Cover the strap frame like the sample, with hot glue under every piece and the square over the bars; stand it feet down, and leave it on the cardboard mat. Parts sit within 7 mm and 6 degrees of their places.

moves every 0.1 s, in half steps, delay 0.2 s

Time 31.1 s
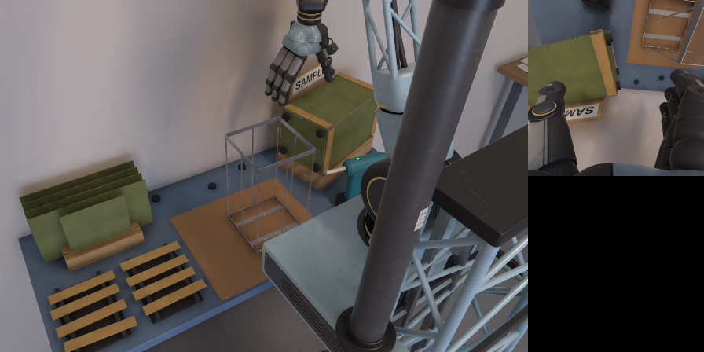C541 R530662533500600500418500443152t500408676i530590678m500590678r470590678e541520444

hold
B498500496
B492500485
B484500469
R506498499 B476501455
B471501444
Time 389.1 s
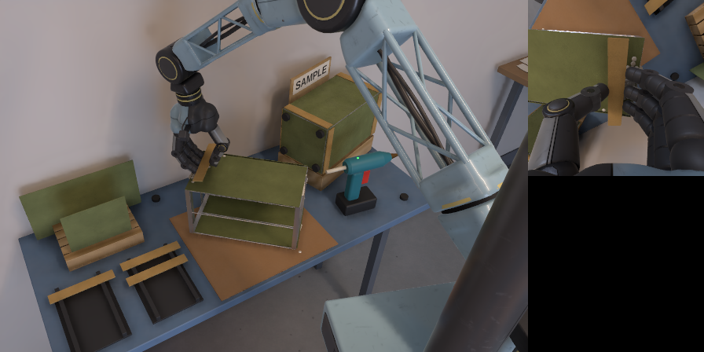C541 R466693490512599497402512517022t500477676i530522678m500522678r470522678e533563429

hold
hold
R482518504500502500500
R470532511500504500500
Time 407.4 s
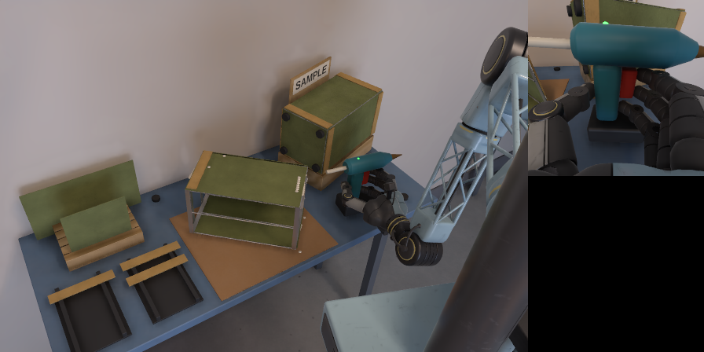C541 R573723501465509593594499535058t500456676i530537679m500537679r470514678e627607460

Rt500501500m500500499r500501500
Rt500499500i500502500m500501500r500502500
Rt500495500i500506500m500505500r500507500
Rt500491500i500510500m500509500r500514500
R502502499t500490499m500509499r500518500
R504506498t500494499i500504499m500504499r500517500
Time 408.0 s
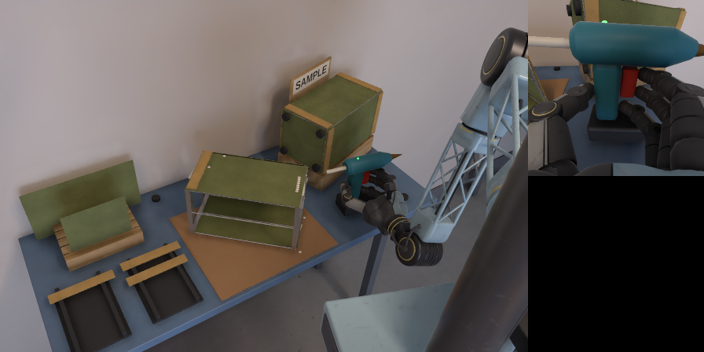C541 R573723501465509593594500535062t500455676i530540679m500540679r470517678e627607460

R505504496t500499500i500500499r500515500
R506502489t500502500r500513500
R510500469t500503500i500499500r500510500e522510495
R517500451t500503500r500506500e561520484
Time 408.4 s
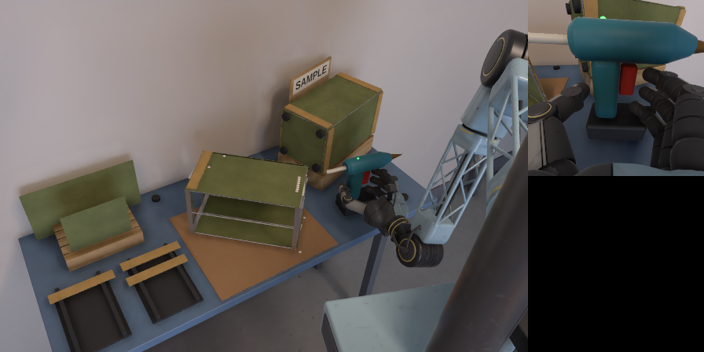C541 R574724501465509593593500535077t500446676i530547678m500547678r470537678e628608460

R525494429t500503500e563526480
R527488420500498500500t500501500i500499500m500499500r500498500e545514484
R515482441489490500500t500504500i500495500m500495500r500494500e538466476
R502472471478482501500t500507500i500492500m500492500r500491500e519412469
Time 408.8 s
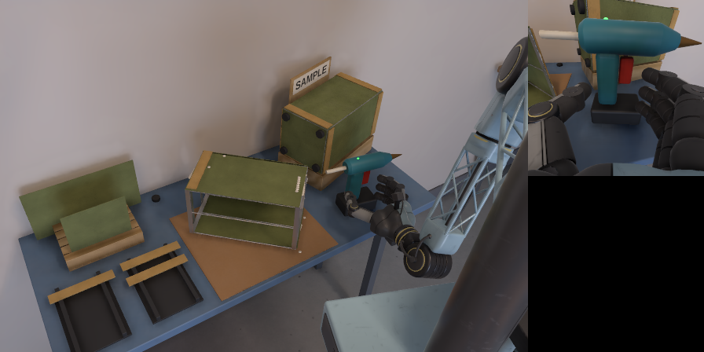C541 R579723488465510593594500535074t500450676i530547678m500547678r470546678e639612457

R499466487473476499500t500511500i500489500m500489500r500489500e495378465
R495468489471474498500t500512500i500489500m500488500r500488500
R493466490471476498500t500512500i500490500m500490500r500495500
R488460488472476497500t500506500i500495500m500496500r500495500
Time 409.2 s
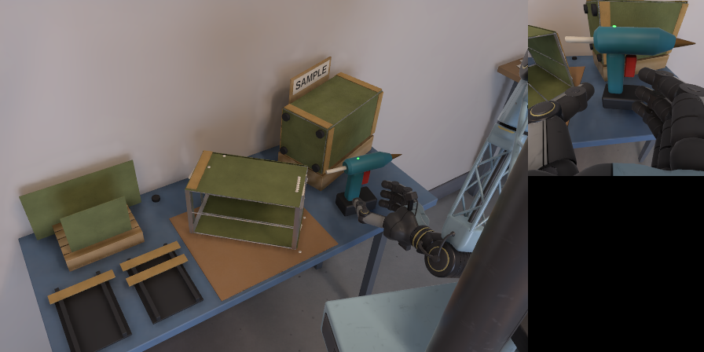C541 R579718482453523585588506547058t500457676i530538678m500538678r470536678e640590450

R481454487475474494500t500505500i500496500m500497500
R477452484475474494500t500501500i500499500m500499500r500499500
R477454482475474494500t500505499i500498500m500497500r500498500
R470452483477472493500t500503500i500499500m500499500r500499500
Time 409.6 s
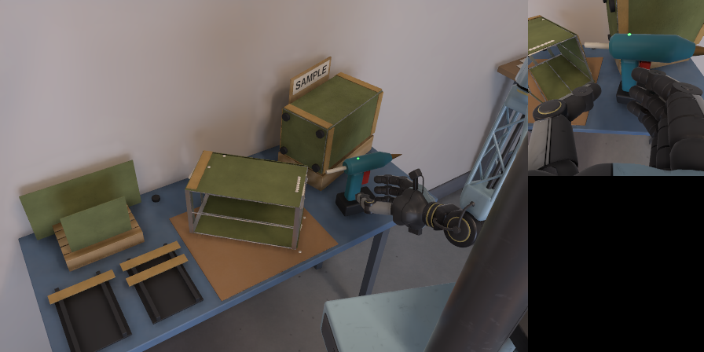C541 R576711479441538572580513558043t500465676i530531678m500531678r470531678e634571443

R458444480478468490500r500498500
R447438476479466488500t500500501r500501500
R443438475481466487500r500501500
R429438475482464484500r500501500
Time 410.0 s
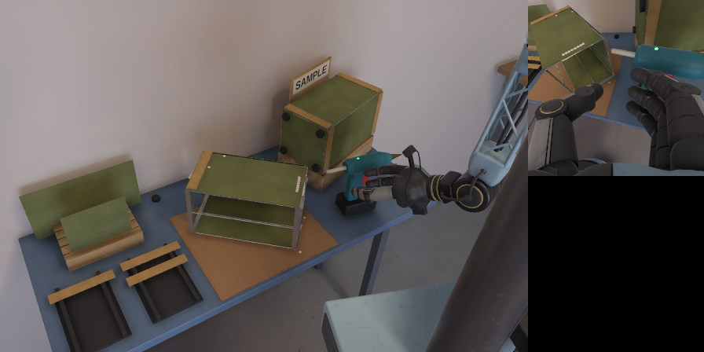C541 R569700474431552551568520571038t500468676i530529678m500529678r470529678e624549429

R410434471483460481500t500501500
R395434466486458478500
R391446468488460479500
R395460471491464480500
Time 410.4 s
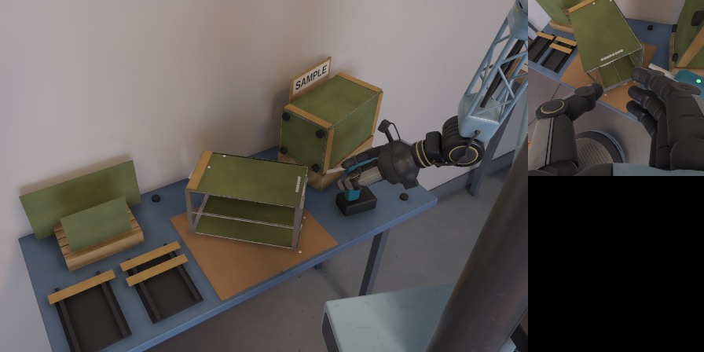C541 R551685466429567521547524585039t500468676i530529678m500529678r470530678e604529410

R395468473494466481500
R391478472496466477500e445490481
R387488472498468477500e459500497
R386496475500468476500e461508511
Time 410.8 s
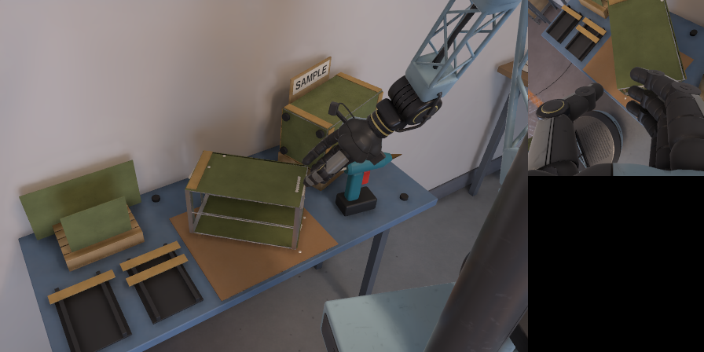C541 R529677459438579499527523593038t500468676i530529678m500529678r470530678e589524403

R383506474500468476500e452516524
R380516473502470475500e441524533
R383526474505470476500e428532539
R383536474506470475500e418542546
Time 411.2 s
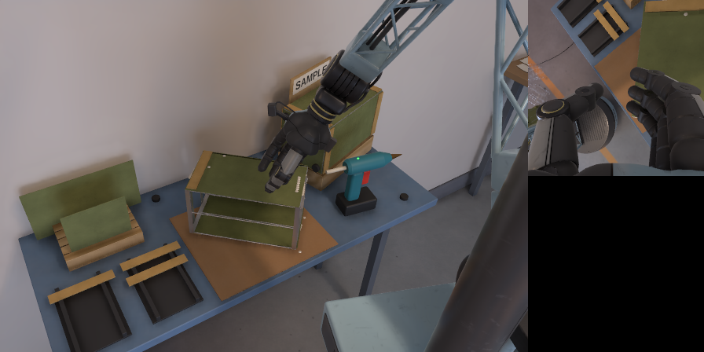C541 R507677454453587487510520597038t500468676i530529678m500529678r470530678e582526405

R381546475506472473500e409554550
R385558478506474475500e403564553
R393566476509474476500e402574551
R399570475510474478500e403582548
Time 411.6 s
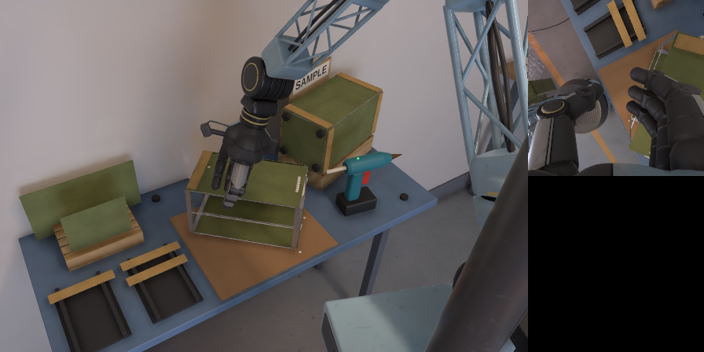C541 R481685448474595481492517598038t500468676i530529678m500529678r470530678e565535415

R406574477509476481500e397580529
R414578480510478482500e387574507
R420582479511478486500
R427588478513476490500
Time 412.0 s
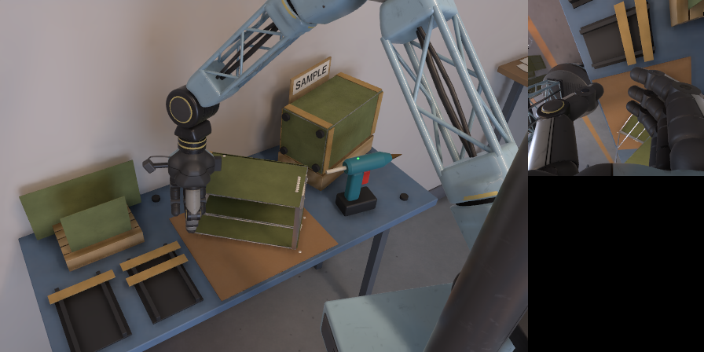C541 R459700443494598484476514596038t500468676i530529678m500529678r470530678e543552425

R435590479515472493500
R452580482517470503500
R472562486517472512500
R492532493509482511500
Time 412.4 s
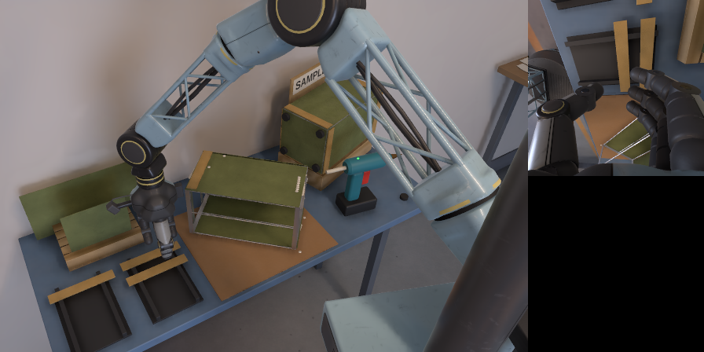C541 R441721438505600493457508590038t500468676i530529678m500529678r470530678e516571421

R502510499504494505500
hold
hold
hold
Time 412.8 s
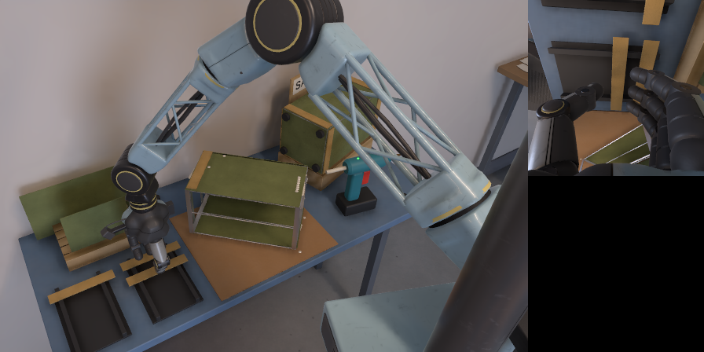C541 R439728436500600500447500585038t500468676i530529678m500529678r470530678e514572420

hold
hold
R501500502
hold
R503500501
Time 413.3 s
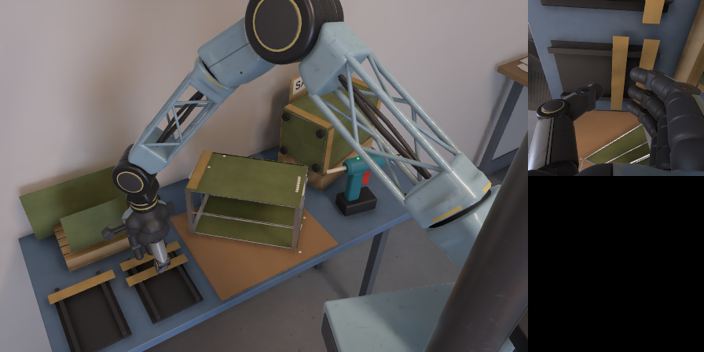C541 R439728436500600500447500585038t500468676i530529678m500529678r470530678e514571420

hold
Rt500501499
R499512498
R498534496t500504499i500499500m500499500r500498500
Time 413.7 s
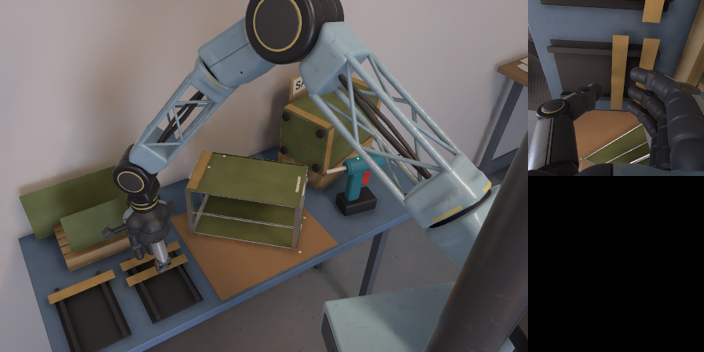C541 R439728437500600500447500585038t500468676i530529678m500529678r470530678e514571420

R498544496t500501500
R502536499t500501500m500499500r500499500
R502524499t500503500i500498500m500498500r500498500
R500516500t500500501i500500501m500501500r500499500
